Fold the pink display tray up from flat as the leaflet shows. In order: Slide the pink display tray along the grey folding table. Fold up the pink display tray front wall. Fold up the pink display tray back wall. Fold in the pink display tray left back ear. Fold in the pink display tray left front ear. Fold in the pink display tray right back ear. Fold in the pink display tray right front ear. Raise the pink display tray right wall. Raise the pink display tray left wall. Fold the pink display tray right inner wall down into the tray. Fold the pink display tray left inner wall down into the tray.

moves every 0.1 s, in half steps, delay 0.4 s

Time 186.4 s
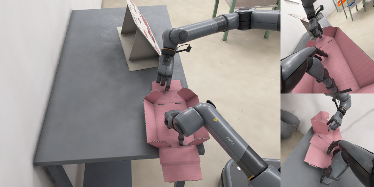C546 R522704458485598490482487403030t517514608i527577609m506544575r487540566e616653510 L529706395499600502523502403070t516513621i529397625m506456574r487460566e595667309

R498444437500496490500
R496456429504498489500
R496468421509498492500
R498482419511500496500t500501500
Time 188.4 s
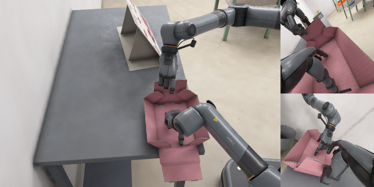C546 R524681431498599490480490403029t517515608i527577609m506544575r487540566e604644503 L529706395499600502523502403070t516513621i529397625m506456574r487460566e595667309

R502466477504498499500
R508472447506496499500
R509474433506496499500
R510478437505496497500
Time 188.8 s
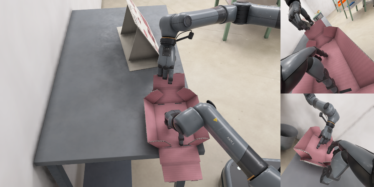C546 R524679442498599490480489403029t517515608i527577609m506544575r487540566e607643507 L529706395499600502523502403070t516513621i529397625m506456574r487460566e595667309

R505486462
R500496488502498500500
hold
R494504501
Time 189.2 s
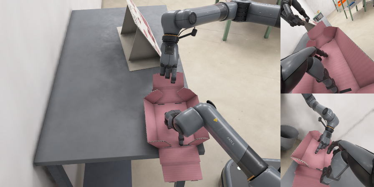C546 R526672434498600493482493402029t517515608i527577609m506544575r487540566e604640505 L529706395499600502523502403070t516513621i529397625m506456574r487460566e595667309

Ri500500501
R496504499t500499503i500503505
Rt500492511i501512513
Rt500482514i502521514
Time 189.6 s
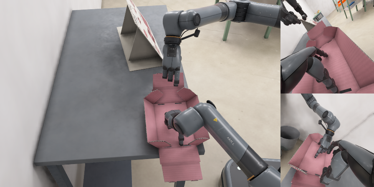C546 R527670429499600495484495401029t517515608i527577609m506544575r487540566e602638503 L529706395499600502523502403070t516513621i529397624m506456574r487460566e595667309

Rt500476510i502522508
hold
hold
Rt500497499i500501500
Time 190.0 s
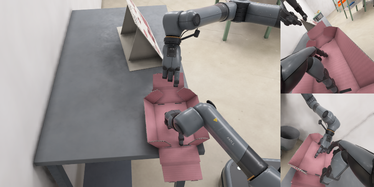C546 R527670429499600495484495401034t517513612i527583616m506544575r487540566e602639503 L529706395499600502523502403070t516513621i529397624m506456574r487460566e595667309

hold
hold
Rt500499500
hold
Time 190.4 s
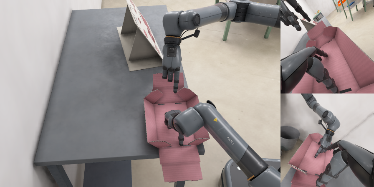C546 R527670429499600495484495401069t517489622i529605624m506544575r487540566e602639503 L529706395499600502523502403070t516513621i529397624m506456574r487460566e595667309

Rt500507502i500497501 L499522496i500501500
Rt500505502i499495501 L498506498t501498501i500501500
R495508495 L496482499t501499501i500499499m500500501
R498538472t500504501i500499500 L495444495t501500501i500497499r500500501
R506570448504498499500t500510502i500497501m500500499r500500499 L499410486
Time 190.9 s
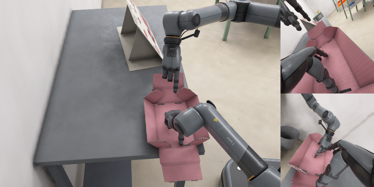C546 R527670429499600495484495401070t517487622i529604624m506544575r487540566e602639503 L529706395499600502523502403070t516513621i529397624m506456574r487460566e595667309

R510586439504496499500t500501500i500503499m500500501r500500501e484528471 L505410462500500502500
R509592441504496499500t500506501i500498500m500500499r500500499 L504428436503500504500
R505598462t500496499i500505498m500500501r500500501 L503462414505498505500t500501500i500497499
R503600483t500501500i500501500m500500499 L502486400505498505500
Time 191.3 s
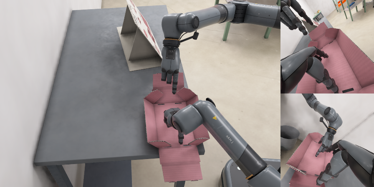C546 R526674426499600495483495402060t517493624i528596627m506544575r487540566e602640502 L528700395500600502523502403067t517511622i528400625m506456575r487460566e594665308

R501576496t500507501i500495501m500500498r500500498 L504496395505498505500
R502548500t500499500i500500499m500500501r500499500 L506498395503498505500
R502530500t500502500i500497500m500500499r500500499 L505498393503498505500
R500530502t500503500i500497500m500500497r500500497 L503498402505498503500
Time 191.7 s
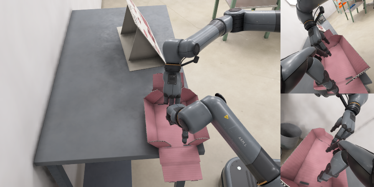C546 R528694415500600498486498401054t517498625i528595626m506544575r487540566e599648495 L528685382497600504523505403069t517513622i529397625m506456575r487460567e598659299

R499530506500500498500t501495499i500503499m500500501r500500501 L498502441502498502500
R500530508i500505499m500500502r500500502 L495504483
Rt501495499
Rt501495499i500505499
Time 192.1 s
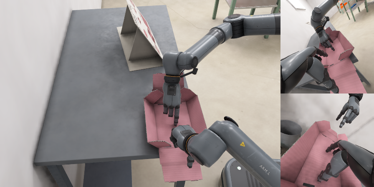C546 R528704414499600498486498401054t516498625i528595626m506544574r487540566e599652493 L530684359492599508525509404071t517513622i529395624m506456575r487460567e611656287

Ri500503499
Rt501495498
L495502505
Rt501495498
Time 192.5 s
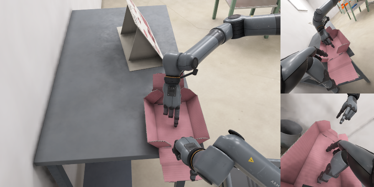C546 R528704413500600499486499401058t516496624i528598625m506544575r487540567e599652493 L530684351490599509525511404071t517513622i529395624m506456575r487460567e615655285

Rt502495499 L497502505
Ri500501500
hold
hold
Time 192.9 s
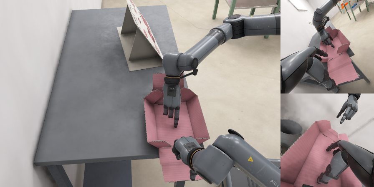C546 R528705413500600499486499401060t516495623i528599625m506544575r487540567e599652493 L530684351491599509525511404071t517513622i529395624m506456575r487460567e615655285

Ri500499500 L492536489520500500500t500492502i499505501
L489572476539500502500t500487502i499511501
L488590472544498504500t500486501i499511500
L490590480537498503500i499509499
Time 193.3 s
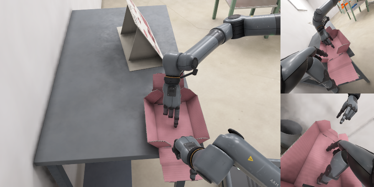C546 R528705413500600499486499401061t517494623i528600625m506544575r487540567e599653493 L530684352491599509525511404071t517513622i529395624m506456575r487460567e615655285

Rt502496500 L492590491527500503500t500495500i499509492
Ri500499501 L495586505519500502500i499512486
Rt502497500 L494550534t500499496i500510486
L495510556t500494491i500503493e492508510
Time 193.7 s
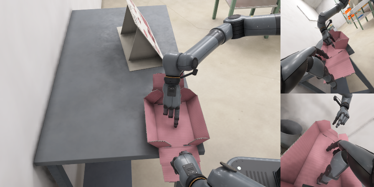C546 R528705413500600499486499401061t517494623i528599625m506544575r487540567e599653493 L529698348489593534525536410052t517501624i528408625m506456575r487460567e621665287

Ri500498500 L494478544500500500500t500489485i500501497e493494497
L495458517498500500500t500489494i500504498m500500499r500500499
L496440511493500497500t500489502i499512496m500500497r500500497
L496432519487500496500t500501500i500501500m500500501r500499500
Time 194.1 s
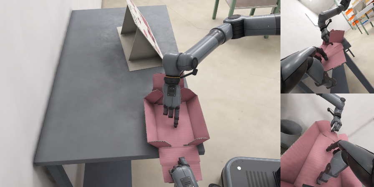C546 R528705413500600498486498401061t517494624i528599625m506544575r487540567e599653493 L528711352487588545525547415039t517495622i527422611m506456575r487460567e623675293

Rt501498499i500497501 L496432531483500495500t501496496i500503499m500500499r500500499
L494438542482500493500t500502492i500493502m500500502r500500502
Rt501499499 L494442550482500493500t500502493
L493448558481500496500t500503495m500500501r500500501
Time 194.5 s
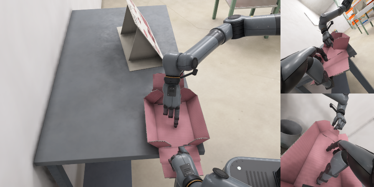C546 R528705413499600498486498401062t517493624i528599625m506544575r487540567e599653493 L528701356488590542525544414024t517484616i526429607m506456573r487460565e621672292

L493458567481500496500t500501496
Rt501500500 L492468573483498495500
Ri499496500 L493478577483498495500
Rt501501501 L493488579485500495500
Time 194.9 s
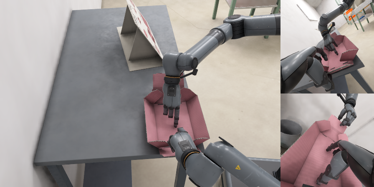C546 R528705413500600499486498401062t517493623i528599625m506544575r487540567e599653493 L527688365492595529527530408029t517485608i527423609m506456575r487460567e614665290

L493500579487500495500
Ri499495501 L494510573491500498500
Rt501502501 L495510546496500499500
L495506515498500500500
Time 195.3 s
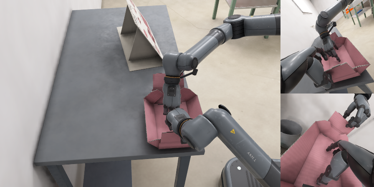C546 R528705413500600499486499401062t517492623i528599625m506544575r487540567e599653493 L527681380495599516528516405028t517484607i527423609m506456575r487460567e602660296

L496504503t500504498
Rt501502500i499494502
hold
Ri499494502 Lt500504498
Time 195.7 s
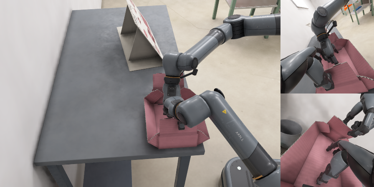C546 R528705413500600499486499401062t517493624i528600624m506544575r487540567e599653493 L526682392497599510528510405028t517484607i527423609m506456575r487460567e594659304

hold
Rt501503500i499493501
hold
hold
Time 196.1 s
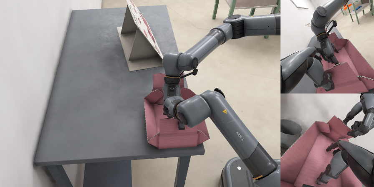C546 R528705413500600499486499401062t517493623i528599625m506544575r487540567e599653493 L526682392497599510528510405029t517485608i527423609m506456575r487460567e593659304

Rt501504501
hold
Rt502505502i499492501 L496502480
L498498441t500502498
Rt502505502 L499498414
L499506413
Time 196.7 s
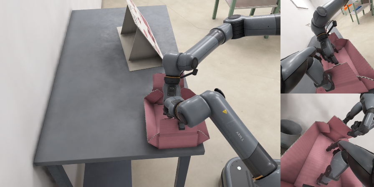C546 R528705413500600498486498401062t517493623i528599625m506544575r487540567e599653493 L526682392497599510528510405029t517485608i527423609m506456575r487460567e594659304

Rt501506502i499492502 L499510425
L498504441t500500499e527484470
Ri499492502 L496490462t499500500
L496474480t499500500
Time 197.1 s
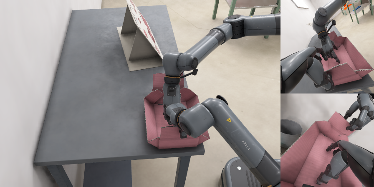C546 R528705413500600499486499401061t517493623i528599625m506544575r487540567e599653493 L527682381497599510528510405029t517485608i527422609m506456575r487460567e599658298

Rt502505500 L493466505500486498500t500501500
Ri499491501 L486464533500462498500t501500500
L484468550500446498500
L483468556500442500500
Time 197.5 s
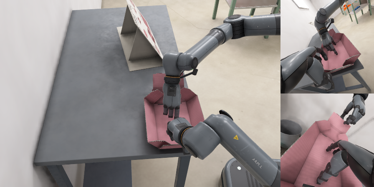C546 R528705413500600498486498401060t517494624i528599625m506544575r487540567e599653493 L527681367496599510528511405029t517485608i527422609m506456575r487460567e605655291

Rt502507501 L485476546500454502500
L490490522500478502500
Rt502507501
Rt502507502
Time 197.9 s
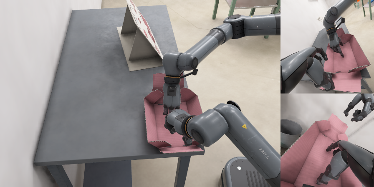C546 R528705413500600498486498401062t517493623i528599625m506544575r487540567e599653493 L526673372495600509550510414029t518485608i527422609m506456575r487460567e603653291

hold
Rt502508502 Lt500500501i500499501
Ri499491502 Lt499504507i500493509
Lt499513514i501483515
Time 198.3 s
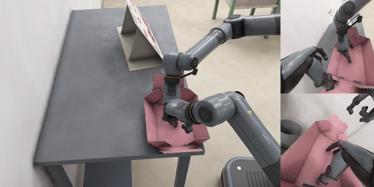C546 R528705414500600499486498401061t517493623i528599625m506544575r487540567e599653493 L524670378493599507567510427029t518485608i527422609m506456575r487460567e601652293

Lt500523513i502479512
Rt502508502 Lt500523506i501485505
hold
Rt502509502 Li500496499
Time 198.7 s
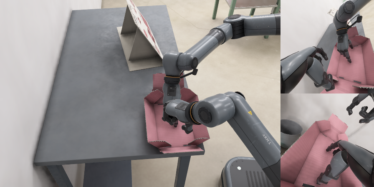C546 R528705414500600499486498401061t517494623i528598625m506544575r487540567e599653493 L524670377493599508567511426034t517487613i527417616m506456575r487460567e601652293

hold
hold
Ri499490501 L470526514503476504500t500495502i499507501
L446548527504452507500t500490502i499512501
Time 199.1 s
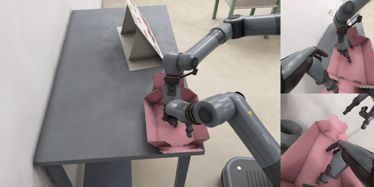C546 R528705414500600498486498401061t517494623i528598625m506544575r487540567e599653493 L524670377493599508567511426068t517512622i529398625m506456575r487460567e601652293

L437558533505442507500t500488501i499511500
L437558533506442509500t500489501i499509500
L439562531504442509500t500493500
L443568530504446509500
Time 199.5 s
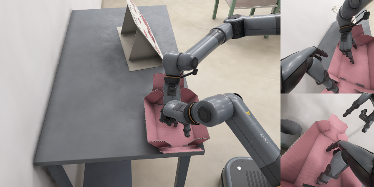C546 R528705414499600498486498401061t517494623i528598625m506544575r487540567e599653493 L520673379490599508575513435065t517510623i528400625m506456575r487460567e600654294

Rt501510502 L460588524503462505500t500501499
L484598513501478504500t500498501i499509500m500500499r500500499
Ri499491501 L511564506500490508500t500499500i500501500m500499500r500500501
L533526504501498516500t500497500i500502500m500499500r500500499
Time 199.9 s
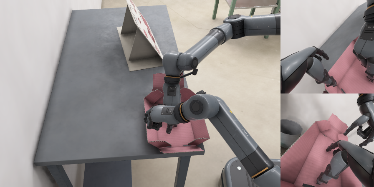C546 R528705414500600498486498401060t517494623i528598625m506544575r487540567e599653493 L507686385482598505594519473046t517497625i527412625m506456575r487460567e595665307

L539504502503500524500t500489499i499508499m500500498r500500498
L539504502504500528500t500501499i500498500m500501500r500500501
Ri499492502 L535510503503500526500t500503500i500502500r500500501
L527518503502500522500t500505500i500496500
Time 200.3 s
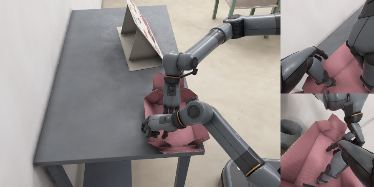C546 R528705414500600499486498401060t517494624i528598625m506544575r487540567e599653493 L506700388476597503596525487044t517496624i527416625m506456575r487460567e597674314

Rt501509501 L513526502502502512500e524512489
L504532501500502502500e511504494
L498532500t501501500i500505501
Rt502508501 Lt501498500i499511501m500500498r500500498
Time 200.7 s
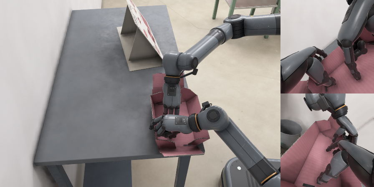C546 R528705414500600499486499401059t517494624i528598625m506544575r487540567e599653493 L514700388457590506589544489044t517495624i527411625m506457574r487460567e607680310

Rt502508502 Lt501498500m500500497r500500497
Ri499493501 Lt501499500m500500497r500500497
Lt501501500i499507500m500500497r500500497
Lt501504501i500503500m500500497r500500497
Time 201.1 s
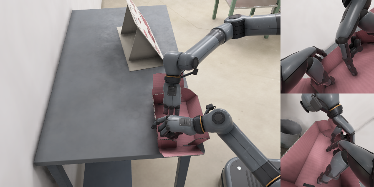C546 R528705414499600499486498401059t516495623i528597625m506544575r487540567e599653493 L516700388453588507587547488042t516490624i528408625m506457574r487460567e610681308

R499518504t503503501i500498501 Lt501506500i500502500m500500497
R496498501i500499501 Li500501500r500499499
R494464501t503501501i500499501e498478509 Lt501507500i500501500m500500501r500499501
R493420505t502499500i500501500e495460515 L494526499t501507500m500500502r500500502
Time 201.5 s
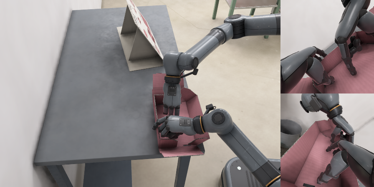C546 R528705414499600498486498401059t516495624i528597625m506544575r487540567e599653493 L516701388454588507587547488036t516488623i527413625m506457570r487460563e610681308

R499396516498506500500t499495499i500504499 Li500501500m500500503
R506396531494518501500t498495499i500505499 Lt501507500r500500502
R514412550490532502500t498496499 Li500501500m500500502r500500502
R520436569488546502500 Lt501508501
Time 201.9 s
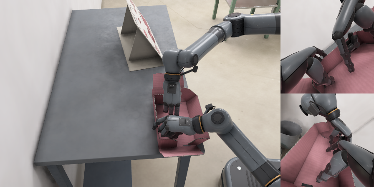C546 R528699414500600498486498401058t519496625i528597626m506544575r487540567e599651494 L516701389454589507588546488037t516489623i527413625m506457569r487459562e610681308

R523460585486554503500 Lm500500502
R525484595484556503500e604478579 Li500500501r500500501
R524498601484556501500e612470571
R524502601484556501500 Li500501500
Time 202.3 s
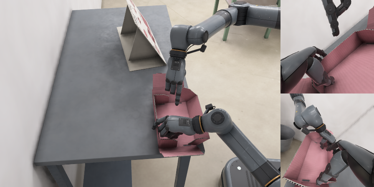C546 R531677422497600493468493405064t517491623i528601625m506544575r487540567e604643503 L516701389454589507588546488038t516489623i527412625m506457572r487459564e610681308

R524504601484556503500
R522502602484556503500 Lt501507500i500503500
R518502580488544502500 Li500502500
R507504537494520501500 Lt501508500
